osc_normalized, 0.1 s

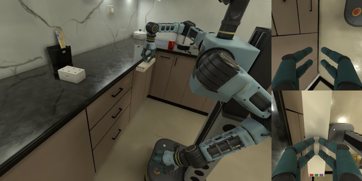R 444 -230 959, 0 0 -100, -100 -1 0, 7, tips 19 -12 129, 19 12 130, -19 11 130, -19 -13 130. L 166 298 629, 64 -1 -77, -77 0 -64, 20, tips 19 18 131, 19 -18 131, -19 -18 131, -19 18 131. Base. Camera 162 693 1283, 30 -79 -53, -91 -41 9

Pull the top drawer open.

[0.000, 0.000, 0.000, 0.000, 0.000, 0.000, 1.00, 0.000, 0.000, 0.000, 0.000, 0.000, 0.000, 0.000, 0.000, 0.000, 0.000, -0.005, 0.006, 0.000, 0.000, 0.000, 0.000, 0.000, 0.000, 0.63, 0.000, 0.000, 0.000, 0.000, 0.000, 0.000, 0.000, 0.000, 0.000, 0.000, 0.000, 0.000, 0.000, 0.000, 0.000]
